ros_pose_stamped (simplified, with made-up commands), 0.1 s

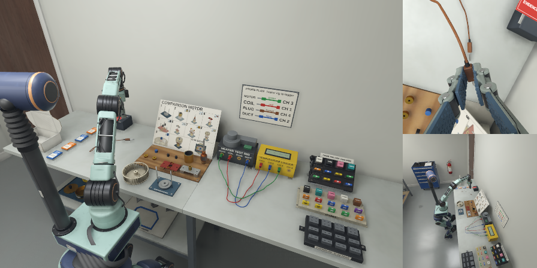R 596 338 218, 14 13 -98, 77 61 19, 13. Base. Camera -458 -625 909, 78 33 -53, 38 -92 0
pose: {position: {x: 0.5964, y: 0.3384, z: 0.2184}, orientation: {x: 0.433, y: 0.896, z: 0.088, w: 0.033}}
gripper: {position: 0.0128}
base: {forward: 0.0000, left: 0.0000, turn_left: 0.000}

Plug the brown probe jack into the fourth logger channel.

pose: {position: {x: 0.6098, y: 0.3336, z: 0.2815}, orientation: {x: 0.389, y: 0.900, z: 0.194, w: 0.014}}
gripper: {position: 0.0000}
